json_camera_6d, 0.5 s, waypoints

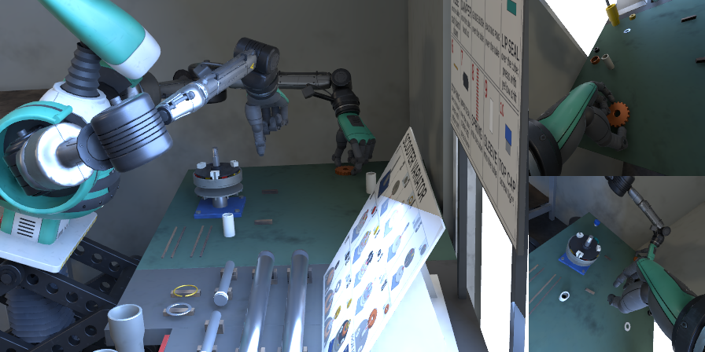R -5 -58 1589, 8 95 31, 8 -32 94, 8, tips 15 30 124, 15 63 126, 7 44 74, -10 40 66, -22 39 60. L 192 -12 1940, -14 97 22, -43 -26 86, 36, tips 15 -12 112, 15 -82 113, 7 -43 74, -10 -40 66, -22 -39 59. Base. Camera 626, -7 -94 -32
{"right": {"position": [-0.005, -0.058, 1.589], "rotation": [-0.994, 0.046, 0.101, 0.081, -0.320, 0.944], "gripper": 0.008, "thumb": [0.015, 0.030, 0.124], "index": [0.015, 0.063, 0.126], "middle": [0.007, 0.044, 0.074], "ring": [-0.010, 0.040, 0.066], "little": [-0.022, 0.039, 0.060]}, "left": {"position": [0.192, -0.012, 1.940], "rotation": [-0.890, -0.027, -0.456, -0.434, -0.260, 0.863], "gripper": 0.036, "thumb": [0.015, -0.012, 0.112], "index": [0.015, -0.082, 0.113], "middle": [0.007, -0.043, 0.074], "ring": [-0.010, -0.040, 0.066], "little": [-0.022, -0.039, 0.059]}, "base": [0.000, 0.000, 0.000]}

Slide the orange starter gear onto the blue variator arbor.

{"right": {"position": [-0.005, -0.058, 1.589], "rotation": [-0.994, 0.046, 0.101, 0.081, -0.320, 0.944], "gripper": 0.008, "thumb": [0.016, 0.030, 0.124], "index": [0.015, 0.063, 0.126], "middle": [0.006, 0.044, 0.074], "ring": [-0.010, 0.040, 0.066], "little": [-0.021, 0.039, 0.060]}, "left": {"position": [0.192, -0.006, 1.941], "rotation": [-0.889, -0.027, -0.456, -0.434, -0.259, 0.863], "gripper": 0.030, "thumb": [0.016, -0.017, 0.107], "index": [0.016, -0.078, 0.108], "middle": [0.007, -0.043, 0.074], "ring": [-0.010, -0.040, 0.066], "little": [-0.021, -0.039, 0.059]}, "base": [0.000, 0.000, 0.000]}
